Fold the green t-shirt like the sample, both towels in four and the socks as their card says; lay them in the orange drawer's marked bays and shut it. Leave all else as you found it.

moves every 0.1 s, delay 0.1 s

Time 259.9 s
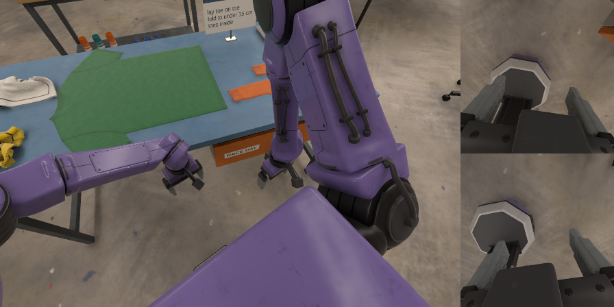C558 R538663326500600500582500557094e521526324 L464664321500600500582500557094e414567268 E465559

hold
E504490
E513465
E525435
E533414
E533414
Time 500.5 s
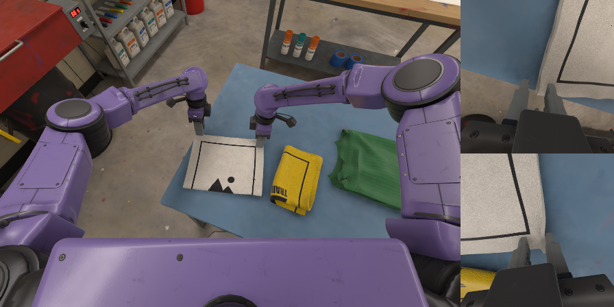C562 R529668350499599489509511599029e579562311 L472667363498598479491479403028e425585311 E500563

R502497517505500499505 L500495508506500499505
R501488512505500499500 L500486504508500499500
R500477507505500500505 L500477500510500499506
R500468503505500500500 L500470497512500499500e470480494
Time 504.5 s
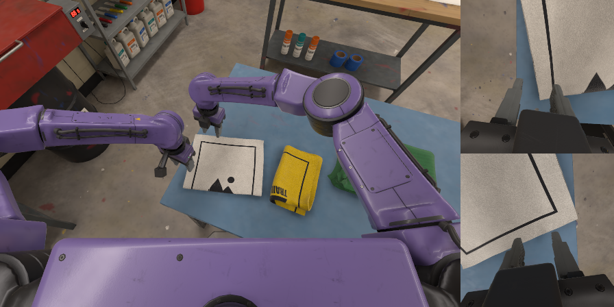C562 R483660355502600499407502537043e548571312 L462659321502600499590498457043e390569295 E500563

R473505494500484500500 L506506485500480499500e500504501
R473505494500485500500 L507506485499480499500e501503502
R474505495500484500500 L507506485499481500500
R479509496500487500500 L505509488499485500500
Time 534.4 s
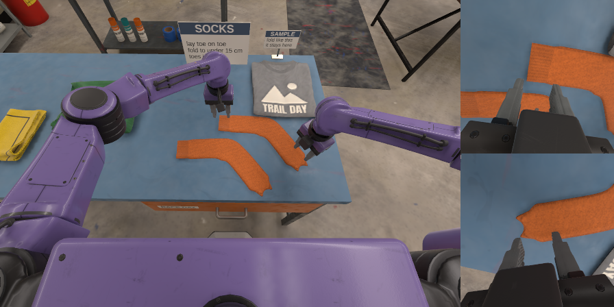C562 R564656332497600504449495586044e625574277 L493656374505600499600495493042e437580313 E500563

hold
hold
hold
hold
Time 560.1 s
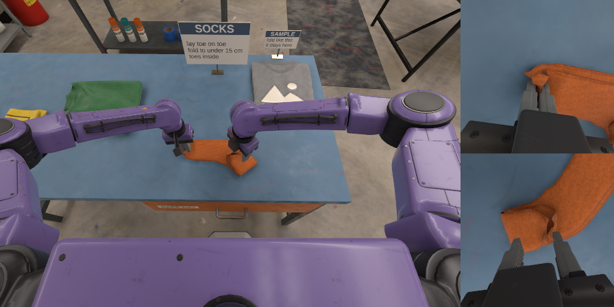C562 R511660332497600505438494578046e588578309 L459673345508600501600492504007e395582298 E500563

R507500490501500501500
hold
hold
hold
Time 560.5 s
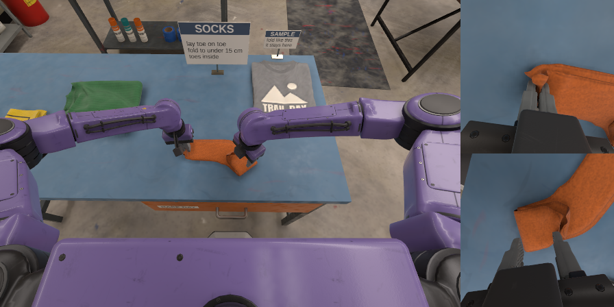C562 R514660329495600507438492578046e593577307 L459673345508600501600492504007e395582298 E500563

hold
R501501501
hold
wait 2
R502506498500502500496 L500500500500500495500
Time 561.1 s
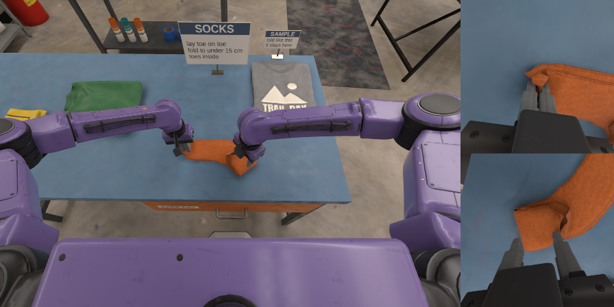C562 R514661329495600506438492578046e593577307 L459673345508600501600492504007e395582298 E500563

R503512496501503501492 L500499500500500490500
R505517493501504501500e505511496 L499498500500500487500
R504518493501504501500e505512496 L499497500501500486500
R503516494e503511497 L500497500501500484500
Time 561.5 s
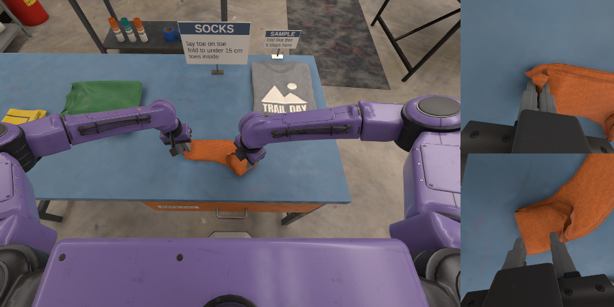C562 R515664328495600507441491580038e594579306 L459673345516599500599483504007e392583295 E500563

R502514497 L501498499501500481500
R501513499 L501497500501500480500
R500513500 L500497500501500479500
R500512500501500500500 L500497501501500479500
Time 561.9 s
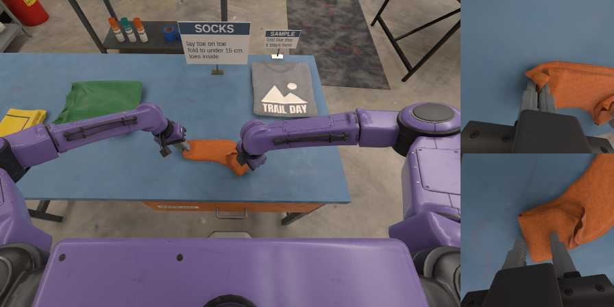C562 R516669326494600508443491581038e594582305 L459672345537593501593463504007e386585289 E500563

R500511500 L499497501501500481500
R500508500 L499498500501500487500
R500505500500500500495 L500498500500500493500
R500503501
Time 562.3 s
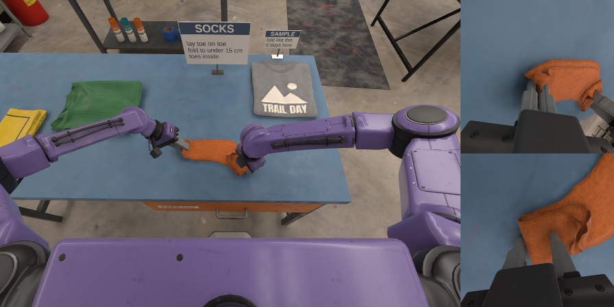C562 R516672326494599509443490581038e594583305 L459671345556583502583444503007e383588284 E500563

R499503502499500500493
R499503502
R499503501499500500494
R499503502
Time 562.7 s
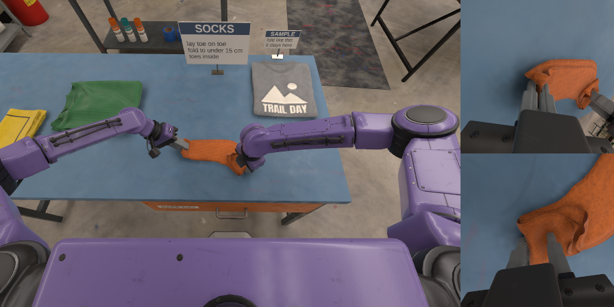C562 R515672327494599509443489581030e594583305 L459670345558581502581442503007e383589283 E500563

R499504502499500499496
R499504502
R499504502500500499495
R499504502
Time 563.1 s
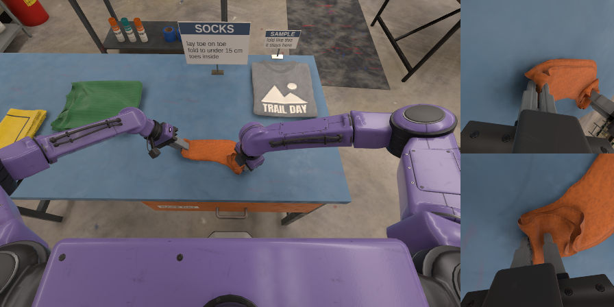C562 R515672328494599508443490581021e593583306 L459670345558582502581442503007e383589284 E500563

R499504502499500500495
R499504503499500500500
R499504503499500500493
R499504502500500500493
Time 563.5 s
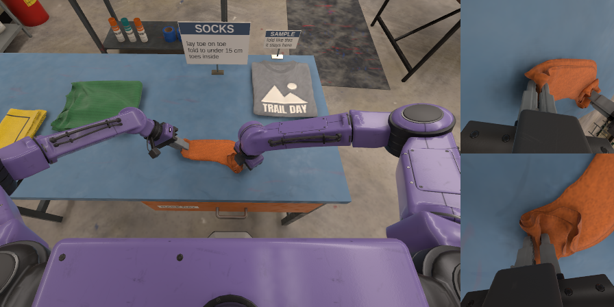C562 R514672329494599509443490581013e592583306 L459670345558582502581442503007e383589284 E500563

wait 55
L500501501
hold
hold
R499498501498498499500e499502500 L500501501
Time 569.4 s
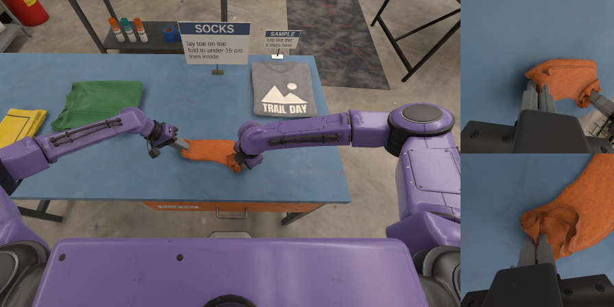C562 R514672329494599509443489581007e592583307 L459670345558582502581442503007e383589284 E500563

R497492502497495498500 Le500504498
R495486502497493498500
R494482503497492498500
R491480504497490497500
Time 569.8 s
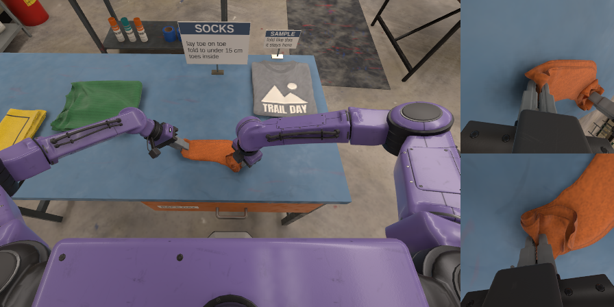C562 R513669329495600506438492578007e591583306 L459671345558581502581442503007e383589283 E500563

R488480505497488497500
R485480507497487497500
R484481508497486497500
R482484509497484497500e479496507 L500500500500500498500
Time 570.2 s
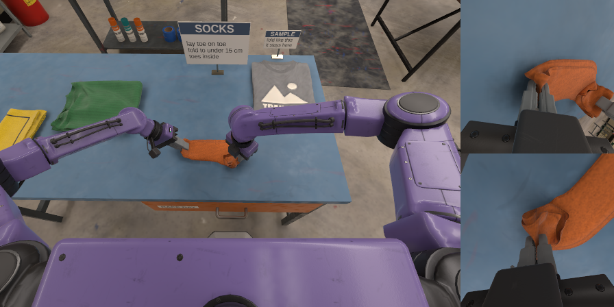C562 R509662331498600502427497569007e587579309 L459671345558582502581442503007e383590283 E500563

R480488509498483497500e475500507 L500499500501500496500
R478491511498482497500e474503506 L500499500501500495500
R477492511499482498500 L500499500500499495500
R477497511499481498500 L500500500500500495500
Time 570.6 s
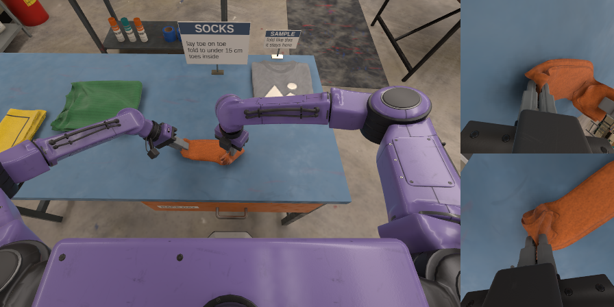C562 R502658335502600499415502552007e579578311 L459670345561579503579439503007e382590282 E500563

R478501511500480498500 L500500500500500494500
R478505511500480499500 L501499500500500494500
R478506511500480499500 L500499500500500494500
R480508510500482499500e475512499
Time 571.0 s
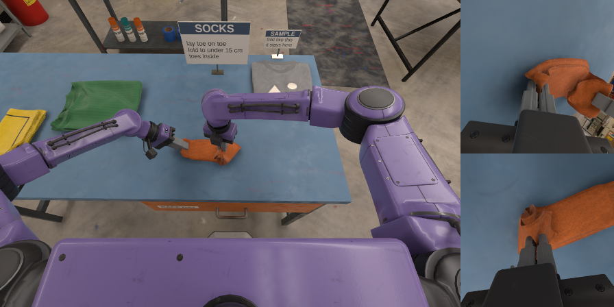C562 R494658339504600498405505530007e569579313 L459670345566575502575434503007e382591281 E500563

R482510509500483499500e477513498 L500500500
R484511508500484499500e479513497
R486512507501485500500
R489511505501488500500
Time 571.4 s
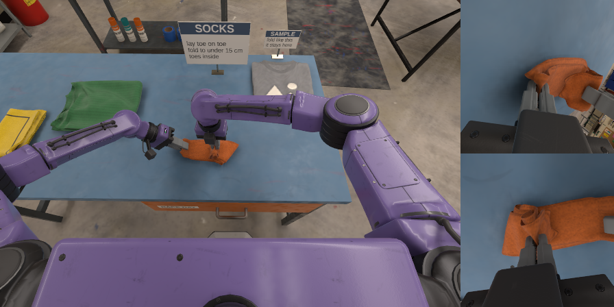C562 R488662342506600499401506510007e560584312 L459670345568573502573432503006e382592280 E500563

R492511504501492500500
R495510502500495500500
R497509502500496500500
R498506501
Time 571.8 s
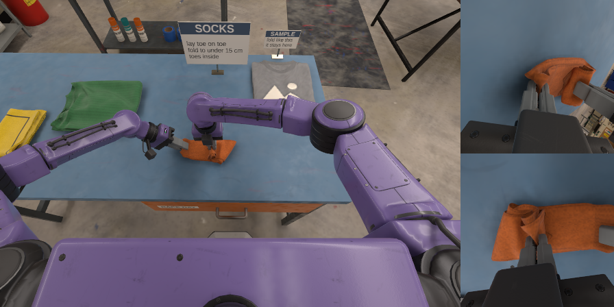C562 R485665343506600500400506500007e555586311 L459670345568573502573432503006e382592280 E500563

hold
R500501500
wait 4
L500499499
hold
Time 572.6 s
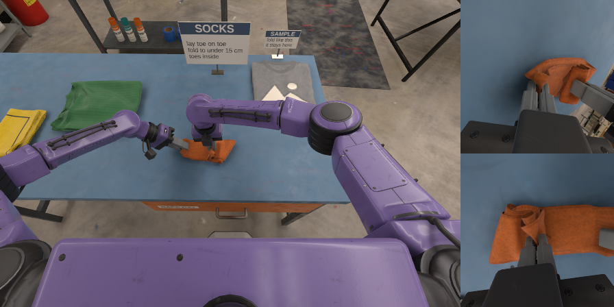C562 R484667343506600500400506498007e554587311 L459670345568573502573432503006e382592280 E500563

hold
hold
hold
hold
R500500500500499500500
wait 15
R499503501500500504500
R499506501500500506505
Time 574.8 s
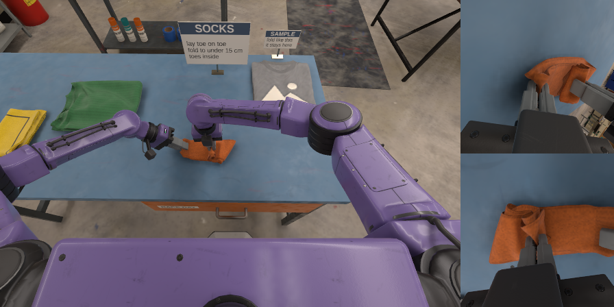C562 R484667343506600500400506498007e554587311 L459670345568573502573432503006e382592280 E500563

R500506501500500506500
R501503500500500503508 L501500500
hold
R502500500500500500509
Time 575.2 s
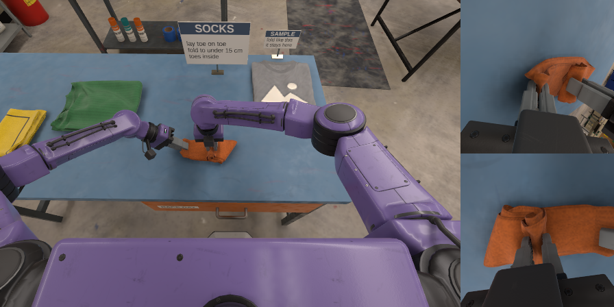C562 R484668344500600500400500498018e557589311 L459670345568573502573432503006e382592280 E500563

hold
R502498500
R504494500
R506489500e510497501
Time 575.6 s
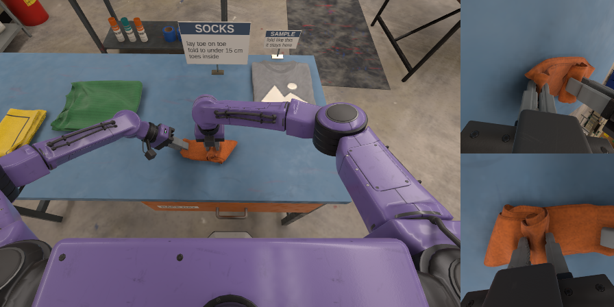C562 R485668344500600500400500498027e558588311 L459670345568573502573432503006e382592280 E500563

R507486500
R508486500500500500504
R508486500
R510485499500501500508
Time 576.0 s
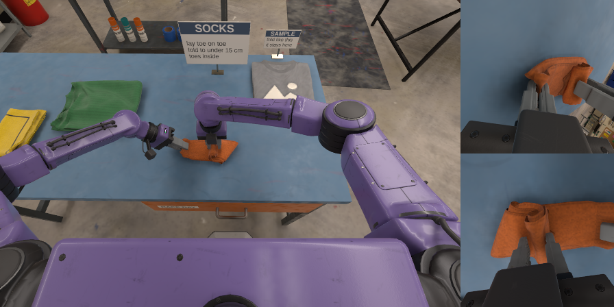C562 R487664344500600500400500498027e561587312 L459670345568573502573432503006e382592280 E500563

R519480499500506500500
R530474498500511500506e533483501
R539471498499514500500e540480499
R539471497499514500500e539480497
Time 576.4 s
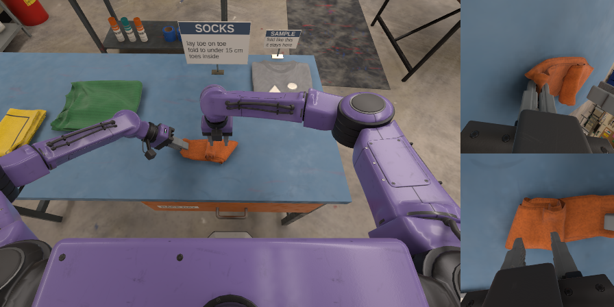C562 R493657344500600501400500504041e569582312 L460670345568573502573432503006e382592280 E500563

R528480498499510500500e527485497
Re513494498
hold
R500499500
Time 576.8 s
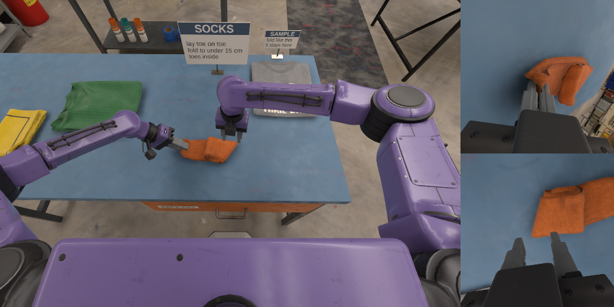C562 R503650343500600500401500517041e579577312 L459670345568573502573432503006e381592281 E500563

hold
hold
R512498497500507500500 L503496500500500504500
R523495494500513500500 L504493500500500509500
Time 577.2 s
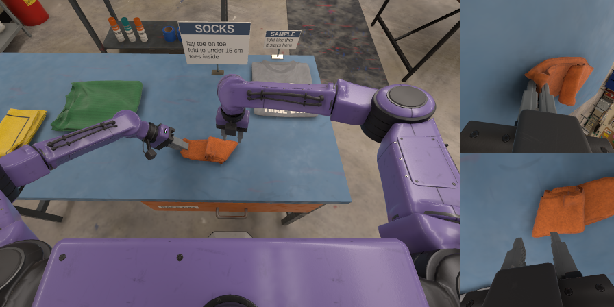C562 R503650343500600500401500517041e579577311 L459670345568573502573432503006e382592280 E500563

R532493492500518500500 L506489500500500513500
R534493490500519500500e531492490 L507489499500500514500
R534493490500519500500 L507489500500500514500
R534494490500519500503 L507489500499500514500
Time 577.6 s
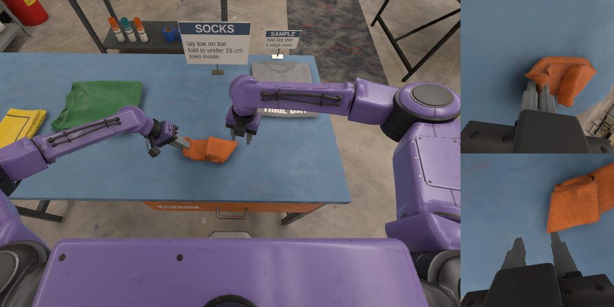C562 R512648340500600500406500534041e588574309 L461667345558581502581442503006e382588283 E500563

R536495488500520500500 L509488500499500514500
R539498485499521500503e536493480 L512486500499500515500e512489518
R542499482499521500500e537496477 L515485500499500516500e516489521
R544500481499521499503e537497474 L516485501499500517500e519488523
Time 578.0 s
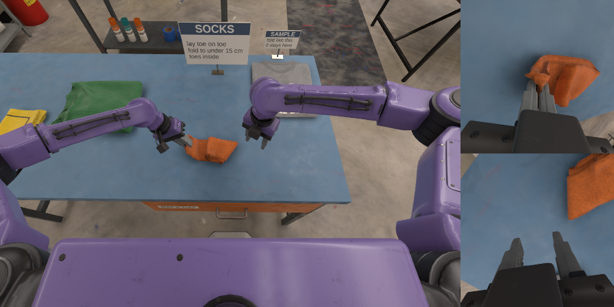C562 R525646336499600501417499556047e600571303 L464663345544590502590456504006e385583288 E500563

R544500481500520499500 L516485501499500517500
R542500481500520499500 L516485501499500517500
R536501483499519500500 L516488501500500517500
R530500485499518500500 L518491501500500517500
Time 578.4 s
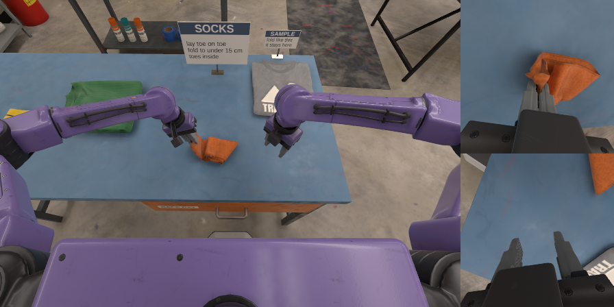C562 R540646329500600501434499575050e613569293 L469658345525597501597475504006e392578297 E500563

R526500486499518500500 L518494501499500517500
R524500486500517499500 L519495501499500517500e538490523
R524500486500517499500e518503476 L519495501499500516500
R522500486500516499500e516503476 L519496500499500516500
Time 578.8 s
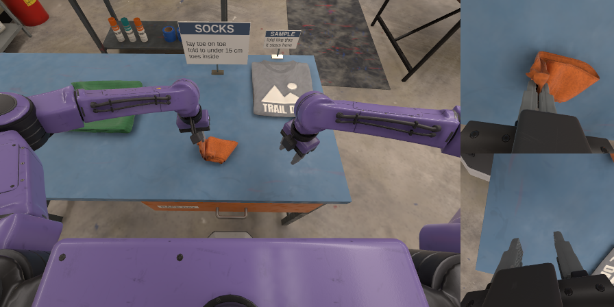C562 R550646324500600500452500588050e621568285 L476655346504600500600496504006e405573305 E500563

R515500490499511500500 L519501500499500518500
R508500495 L520505501499500520500
L520510501499500521500
L520511501500500520500
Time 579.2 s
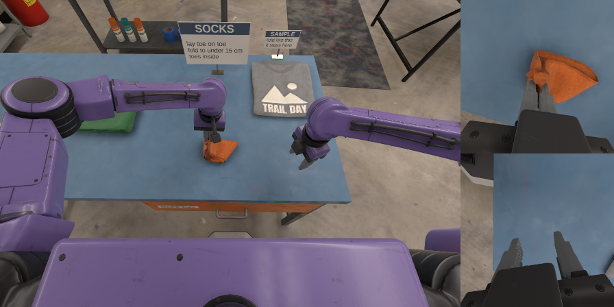C562 R556646321500600500465500594050e625569278 L482655346483599499598517504006e421571312 E500563

L516511501500501519500
L513511500500501517500
L510511500499500517500
L509510500500500515500e543517495
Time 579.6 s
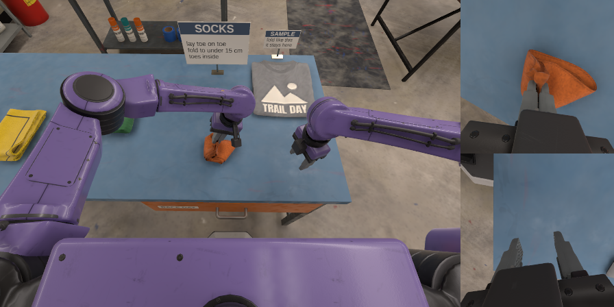C562 R556646321500600500465500594050e625569278 L488659346461592498592539504006e442572314 E500563

L506507500500500511500
hold
hold
hold
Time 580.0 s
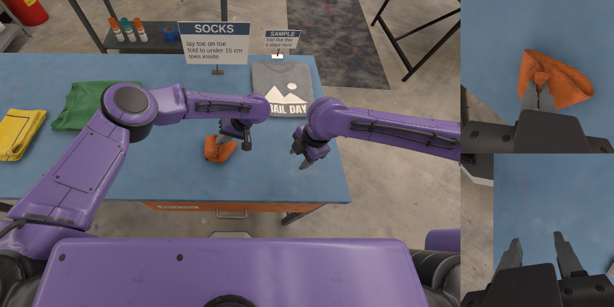C562 R556646321500600500465500594050e625569278 L491662346448585498585552503006e453577312 E500563

hold
hold
R500500500 L502503497500501500500
L504506494500502500500
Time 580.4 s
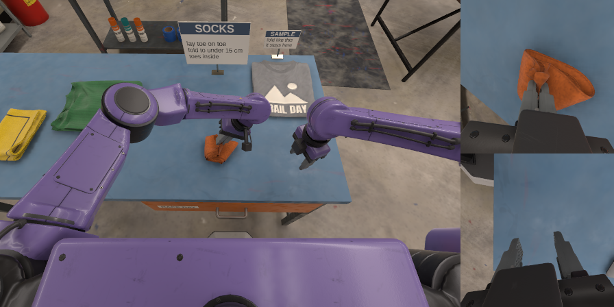C562 R556646321500600500465500594050e625569278 L491662346448585498585552504006e453577313 E500563

L505508492500503500500
L505508492500503500500
hold
hold
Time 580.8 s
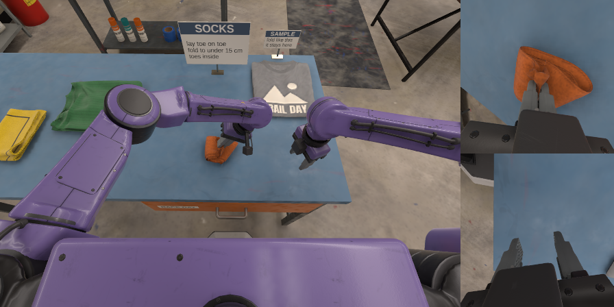C562 R556646321500600500465500594050e625569278 L492664344448585499585552501006e454578312 E500563

L500501499
hold
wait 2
L502500500500500496510
L503501500500500493513
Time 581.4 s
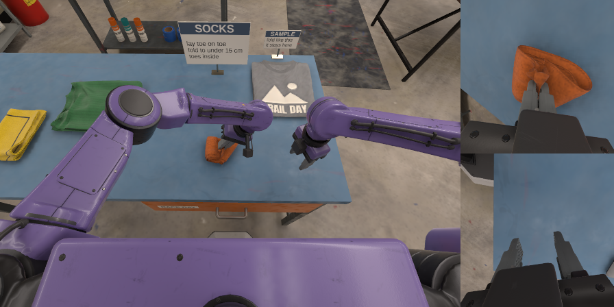C562 R556646321500600500465500594050e625569278 L493665343448585500585552500006e454578312 E500563

L504501500500500490500
L503501500500500489509
L504500500500500489500
L505500500500500489500
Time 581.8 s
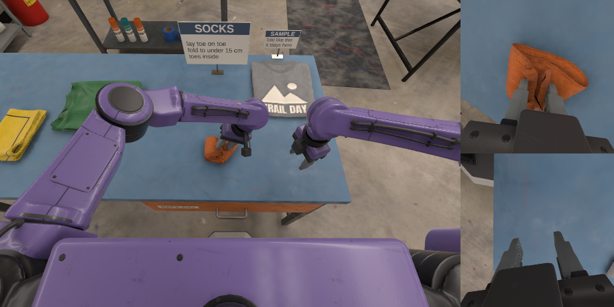C562 R556646321500600500465500594050e625569278 L494665343456590500590544500028e450577313 E500563

L508500500500500490500e484503501
L510500501500500491504
L513500500500500491500
L514500500500500491500
